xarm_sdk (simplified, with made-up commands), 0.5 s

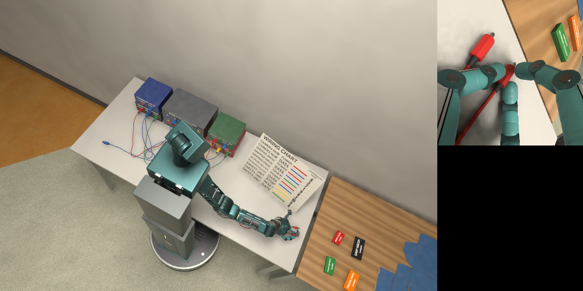R 190 -616 819, 15 -82 -56, -80 -43 42, 14, tips 0 -15 152, 13 7 152, -14 8 153. Base. Camera -345 -269 2449, 44 16 -88, 47 -88 8
arm.set_servo_cartesian([190.0, -616.2, 818.9, 143.1, -45.7, -33.5])
arm.set_gripper_position(80)
arm.move_thumb(0.0, -14.9, 152.4)
arm.move_index(12.8, 7.4, 152.2)
arm.move_middle(-13.8, 8.0, 152.5)
base.move(0.0, 0.0, 0.0)

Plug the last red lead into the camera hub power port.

arm.set_servo_cartesian([190.2, -616.4, 815.3, 143.2, -45.6, -33.6])
arm.set_gripper_position(0)
arm.move_thumb(0.0, -6.2, 148.3)
arm.move_index(2.8, 1.4, 146.2)
arm.move_middle(-2.8, 2.0, 146.5)
